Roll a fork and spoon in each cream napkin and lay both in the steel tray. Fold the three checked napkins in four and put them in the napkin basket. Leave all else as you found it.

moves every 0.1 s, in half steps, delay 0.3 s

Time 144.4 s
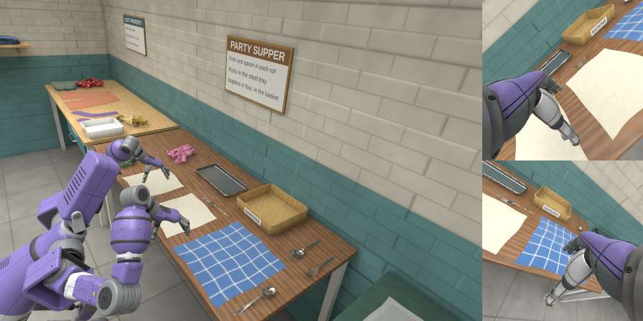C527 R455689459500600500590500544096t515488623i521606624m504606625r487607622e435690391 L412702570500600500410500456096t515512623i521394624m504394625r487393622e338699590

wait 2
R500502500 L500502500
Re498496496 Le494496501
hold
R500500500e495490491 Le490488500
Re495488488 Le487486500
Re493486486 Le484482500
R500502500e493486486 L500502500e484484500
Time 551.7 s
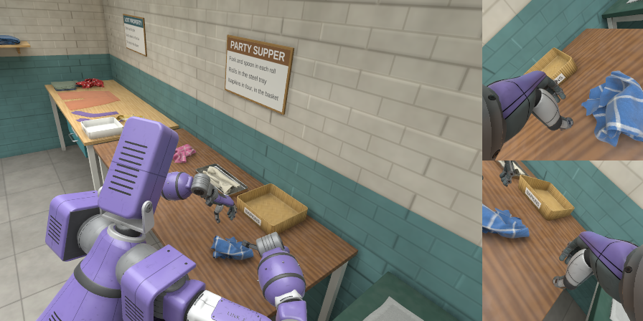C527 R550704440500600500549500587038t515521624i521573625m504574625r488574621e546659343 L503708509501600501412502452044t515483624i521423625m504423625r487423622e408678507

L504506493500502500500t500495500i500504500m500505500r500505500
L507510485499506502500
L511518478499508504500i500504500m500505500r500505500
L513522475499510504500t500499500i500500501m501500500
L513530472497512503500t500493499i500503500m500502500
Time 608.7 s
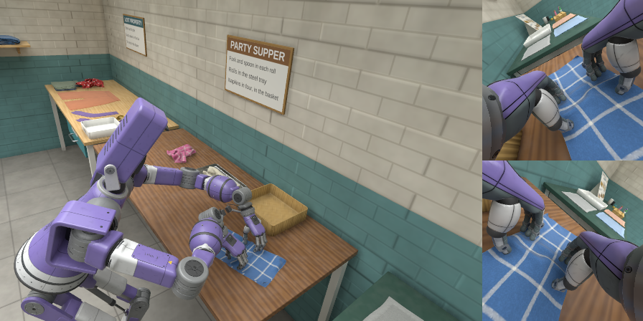C527 R519731472508599508587497451041t515515625i521569626m504571625r487571622e483683405 L534731493495599490427503568042t515487624i521430626m504428625r487429622e457687552

Rt500506500i500494500m500495500r500495500 Lt500493500i500506500m500505500r500506500
Rt500507500i500494500m500495500r500495500 Lt500493500i500506500m500505500r500506500
R501510498t500507500i500494500m500495500r500495500 L500508500t500493500i500506500m500505500r500506500
Rt500507500i500493500m500495500r500495500 Lt500492500i500506500m500505500r500506500
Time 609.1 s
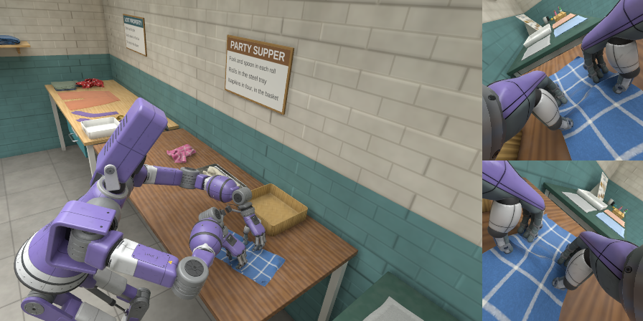C527 R519731472508599508587497452030t515519625i521562626m504565625r487565622e483683406 L534731493495599490427503568032t515484625i521438626m504434625r487437622e457687552

Rt500507499i500493499m500495500r500494500 L500510500t500492500i500507500m500505500r500506499
Rt500508500i500493499m500495500r500494500 Lt500492500i500507500m500505500r500506499
R501508498t500507500i500494499m500495500r500494500 Lt500492500i500507498m500505500r500506500
Rt500507500m500496500r500494500 Lt500491499m500505499r500505500
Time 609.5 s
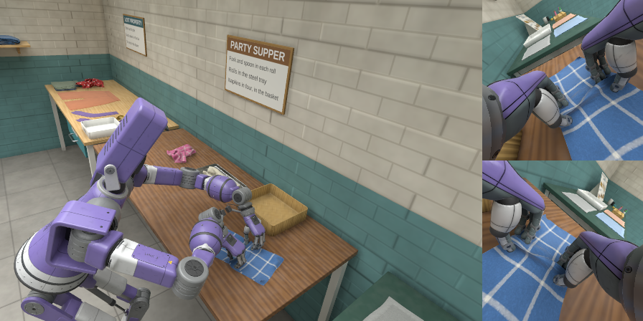C527 R519731472508599508587497452017t515525625i521554626m504559625r487559622e483683406 L534731493495599490427503568019t515477625i521445626m504441626r487445622e457687552

R501510498t499508499m500495500r500494500 Lt500490499m500506499r500504500
Rt499504499m500495500r500495500 Lt500491499i500501500
Rm500495500 Lt500497499m500504500
Rt500504499i499500500m499500500 Lm500504500
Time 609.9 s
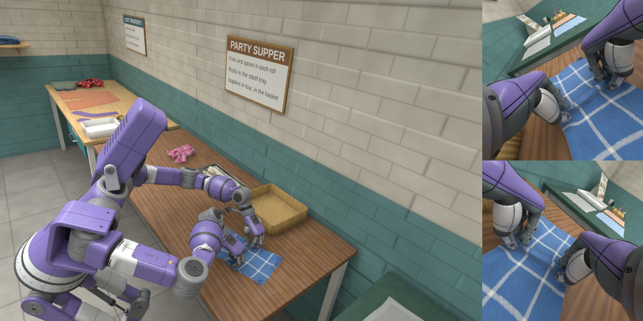C527 R519731472508599508587497451007t516530625i522549625m504554625r487551622e483683406 L534731493495599490427503568006t515471625i521452625m504447625r487451622e457687552

Rt501512497i499496499m500499499 Lt500489497i500502499m500501499
Rt502520494i499492497m500497498 Lt501481495i499506498m500502498
Rt502524492i499488495m501495498 Lt502474492i499510496m500504497
Rt502524491 Lt502474491i499512495r501504498
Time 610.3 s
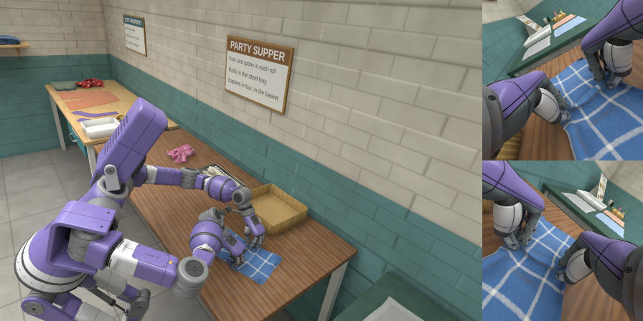C527 R519731472509599508587496451002t515533625i521548625m504551625r487547622e483683406 L535731493495599490427504568003t515470625i521453625m504451625r487452622e457687552

Rm500493497 Lm500506497
Lt501475491
R500510500
Rt501525491 L500510503
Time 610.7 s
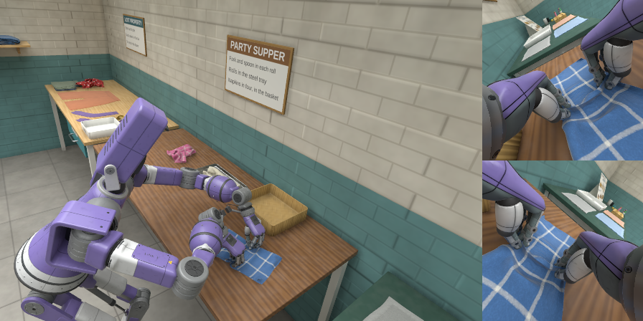C527 R519731472509599508587496451000t516534625i526547625m504551625r487547622e483683406 L535731493496599490427504568000t517466625i526454624m504450625r487454621e456687552

Lm501506497
L499512502
hold
hold
L500510503
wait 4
L499512502
hold
hold
hold
L500510503
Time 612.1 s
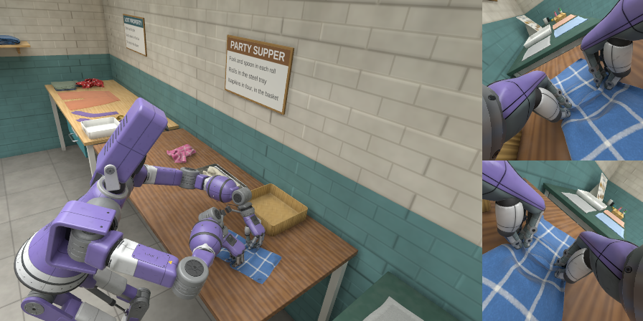C527 R519731472509599508587496451000t516534625i526547625m503550625r487547622e483683406 L534731493495599489427504568000t517465625i526453625m504451625r488454621e456687552

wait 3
R500504500 L499506502
R498498499 L499498502
R500488500 L502488501
R501476498 L502478501
R500470500 L500470500
R500468500 L499468502
R500468500m501493497 L500466500
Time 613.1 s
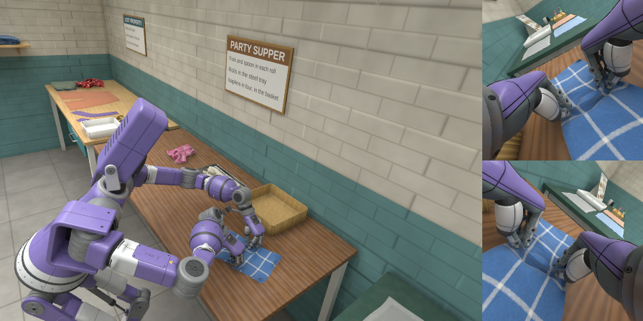C527 R519729472508599508587497451000t516535625i526547625m503550625r487547622e483682406 L535729493495599490427503568000t516465625i526453625m504451625r488455620e457686553

R500468500 L500468500
R500472500e506476499 L502472501
R500476500e507470501 L502476501
R500482500e506476499 L500482500
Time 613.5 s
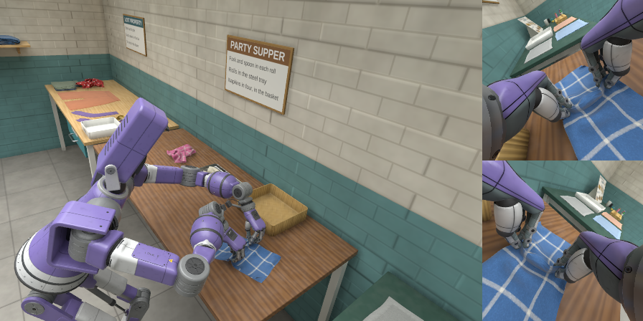C527 R519723472508599508587497451000t516535625i526547625m504550625r487547622e484679406 L534723493495599490427503568000t516465625i526453624m504451625r488456620e457683553

R498488499e504482498 L500488500
R498492499e503486500 L500492500
hold
hold
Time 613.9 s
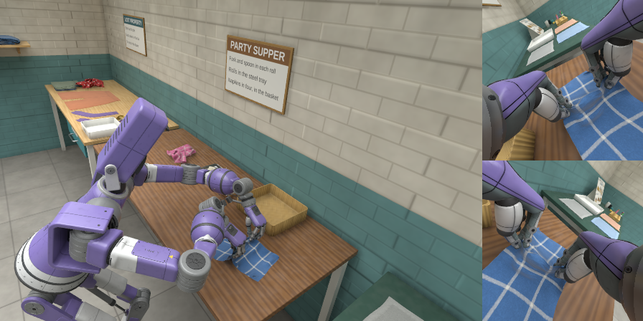C527 R519718472508599508587497451000t516535625i526547625m504550625r487547622e485674405 L534718493495599490427503568000t516465625i526454624m504451625r488456620e458681554

hold
R500494500 L500494500
R500488500e503482500 L500488500
R500478500e504472501 L500478500
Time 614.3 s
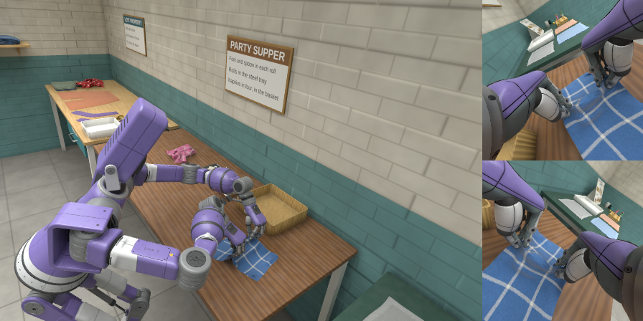C527 R519717472508599508587497451000t516535625i526547625m504550625r487547622e485673405 L534717493495599490427503568000t516465625i526453624m504451625r488456620e458681554

R500474500e504468501 L500474500
R500468500e504460501 L500468500
R501466498e504454498 L500466500
R501468498e503458500 L500468500
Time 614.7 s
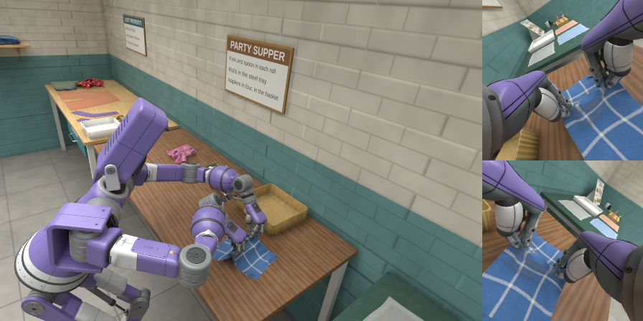C527 R519713472508599508587497451000t516535625i526547625m504550625r487547622e486668405 L534713493495599490427503568000t516465625i526453624m504450625r488456620e458679554

R500474500e501466498 L500474500
R500480500e500472500 L502480501
R500486500e500476500 L500486500
R500492500
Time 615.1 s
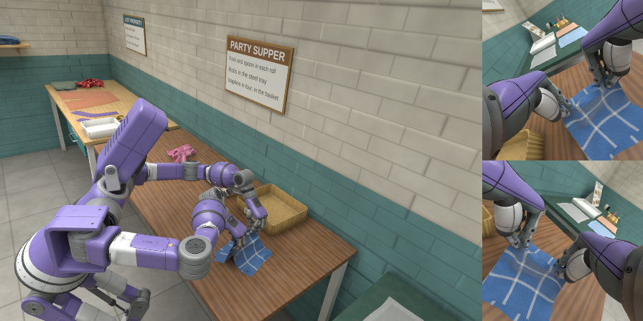C527 R519707472508599508587497451000t516535625i526547625m504550625r487547622e487660405 L534707493495599490427503568000t516465625i526454624m504450625r488456620e459677554

L500498500
hold
hold
R500490500 L500490500
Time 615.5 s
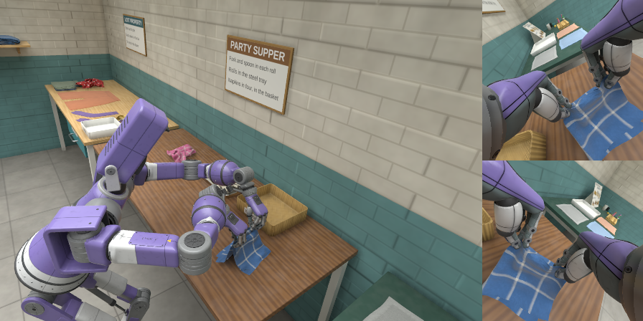C527 R519705472508599508587497451000t516535625i526547625m504550625r487547622e487656405 L534705493495599490427503568000t516465625i526454624m504450625r488456620e460676554

R500478500e498476499 L500478500
R500466500e496452502 L500466500
R498460499e495444503 L500460500
R498458499e494448501 L500456500e504486498
R498458499e494462498 L500458500e506480499
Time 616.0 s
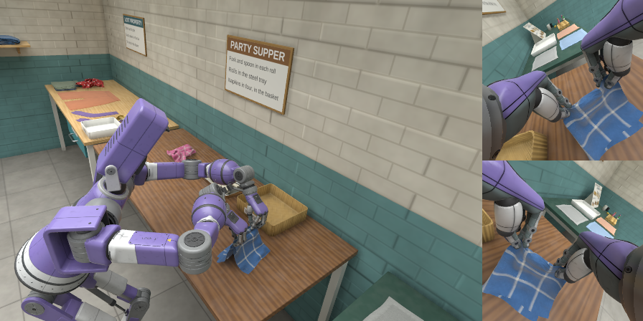C527 R519702472508599508587497451000t516535625i526547625m504550625r487547622e486652405 L534702493495599490427503568000t516465625i526454624m504450625r488456620e460673554

R500458497500492500500e493472489 L497458500500494500500
R499460494498486499500 L493460499498486499500
R497466487498480499500 L484468497498480499500
R497470485498478499500 L478468498500478497500
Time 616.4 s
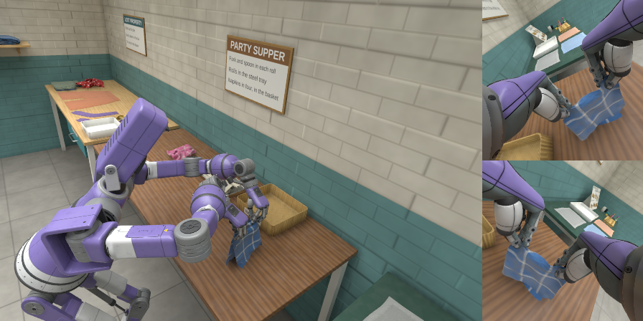C527 R519693472508599508588497452000t516535625i526547625m504550625r487547622e485643405 L534693493495599490427504568000t516465625i526453624m504450625r488456620e461669554

R497478482500478497500 L474478497500478497500
R495484483500476497500 L473484496498476499500
R494490485500476500500 L474492494498476499500
R493494486500478500500 L475496493501478498500
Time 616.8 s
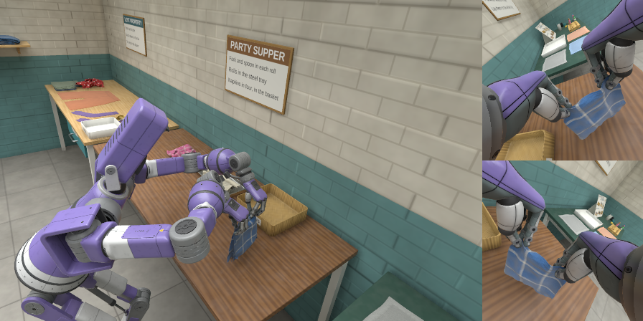C527 R518686469508599508593495465000t516535625i526547625m504550625r487547622e483640398 L531686492498599488418505557000t516465625i526453624m504451625r488456620e459667557

R491498485500478497500 L474498491501478498500
R491498485500476497500 L471496492498478499500
R490498484500478497500 L469496490498478499500
R490498484501478498500 L469498487500478497500
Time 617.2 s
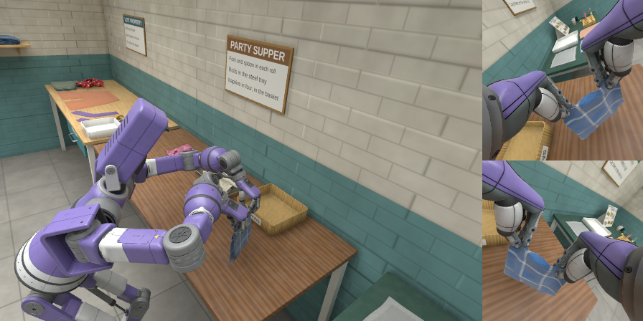C527 R517684466508599509598494481000t516535625i526547625m504550625r487547622e481641390 L525684491502599488409507542000t516465625i526453624m504450625r488456620e457666560

R488498483500476500500 L467498486501478498500e499490502
R488498483498478499500 L466498488500478500500e501488498
R487498484500478497500 L465498487498478499500e504492495
R485500483500478497500 L463500485500478497500e505496497
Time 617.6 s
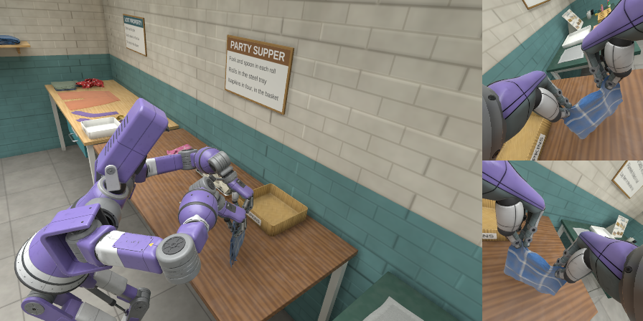C527 R515684463508599511600492498000t516535625i526547625m504550625r487547622e479642382 L519684489506599488404509526000t515464625i526453624m504450625r488456620e456665561

R484498485500480497500 L466498485501480498500
R486498486500482500500 L469500487500482500500
R490500490500486500500 L475500490500486500500
R494500492500490500500 L482502493500492500500
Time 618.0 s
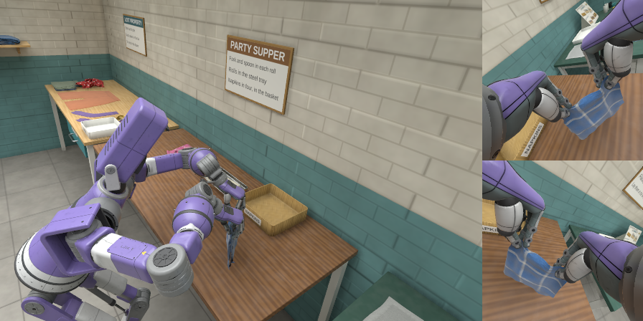C527 R512683460508599511599490514000t516535625i526547625m504550625r487547622e475644374 L512683486509599489401510510000t515464625i526453624m504451625r488456620e457664560

R497500497 L493500496500496500500
R498500499500498500500
hold
hold
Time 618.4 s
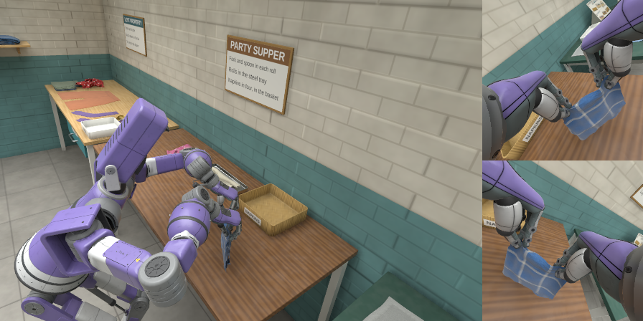C527 R510683458508599512597490523000t516535625i526547625m504550625r487547622e473645371 L507683484510599489401511501000t515464625i526453624m504451625r488456620e458664559

hold
B503498506
B508496519
B514493534
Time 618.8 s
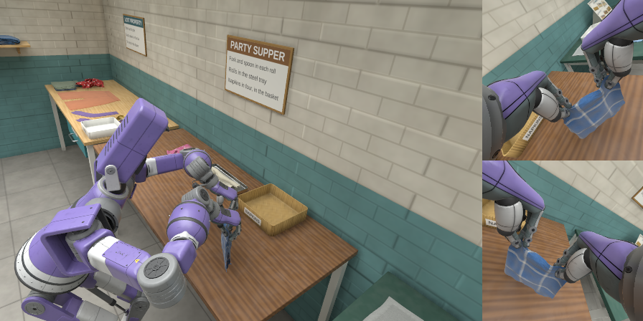C527 R510683458508599512597490523000t516535625i526547625m504550625r487547622e473645371 L507683484510599489401511501000t515464625i526453624m504451625r488456620e458664558

B521490547
B526488558
B530487567
B533486574
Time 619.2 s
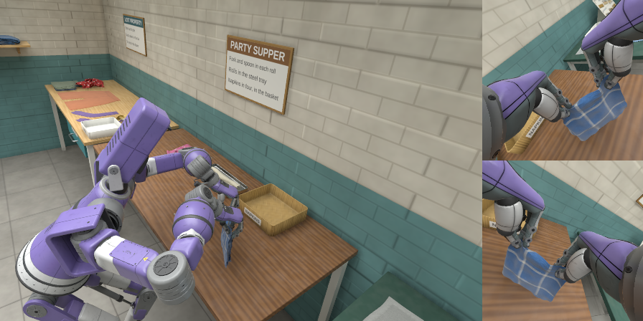C527 R514683465507599513595490530000t516535625i526547625m504550625r487547622e486645377 L509683491511599490401511494000t515464625i526453624m504451625r488456620e455664563

B533485576
Lt502476491 B534485577
B531486571
B529487566
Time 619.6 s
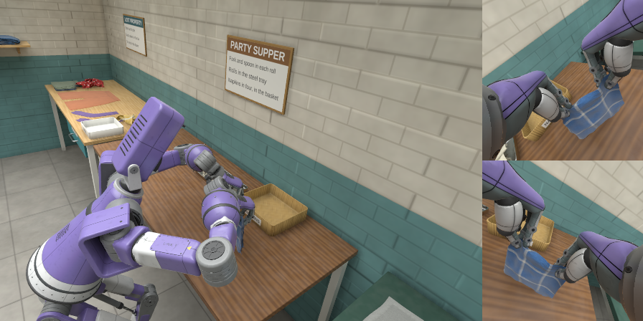C527 R523683487504599514587490548000t516535625i526547625m504550625r487547622e515645396 L514683511513599492404511475000t515464625i526453624m504451625r488456620e446664571

B525489557
B520491547
Lm501507497 B514494532
B507497517
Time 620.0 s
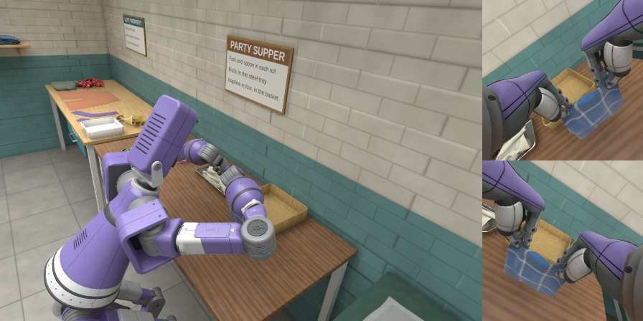C527 R528683511501599514576490564000t516535625i526547625m504550625r487547622e537645419 L514683533514599495411510456000t515464625i526453625m504450625r488456620e435664578

hold
hold
hold
hold
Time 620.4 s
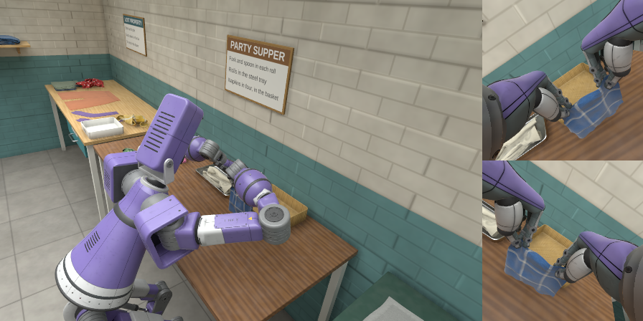C527 R529683521500599514570490571000t516535625i526547625m504550625r487547622e543645428 L513683542514599496415510449000t515464625i526453625m505450625r488456620e432664580

hold
R500500500
hold
hold
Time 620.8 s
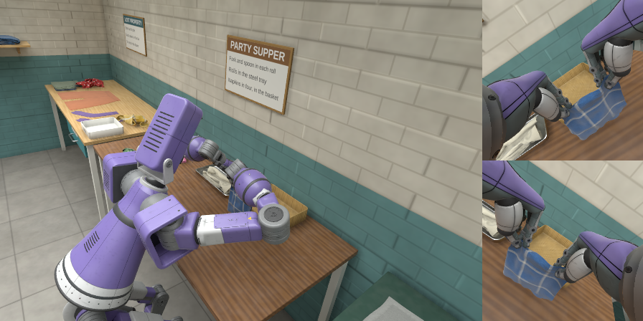C527 R529683521500599514570490570000t516535625i526547625m504550625r487547622e543645427 L513683542514599496415510449000t515464625i526453625m505450625r488456620e432664579

hold
hold
hold
R507502504t502524491 L506502505
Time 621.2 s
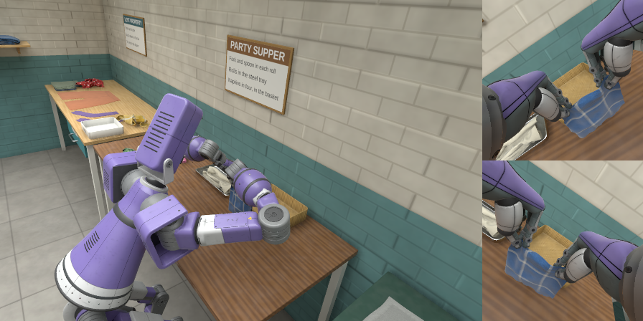C527 R529683521500599514570490570000t516535625i526547625m504550625r487547622e543645427 L513683542514599496415510449000t515464625i526453625m505450625r488456620e432664579

R515504510 L515504510
R524506517499500502500 L524506517499500502500
R531508522499498502500 L529508521
R535512523499498502500 L532512524499498502500
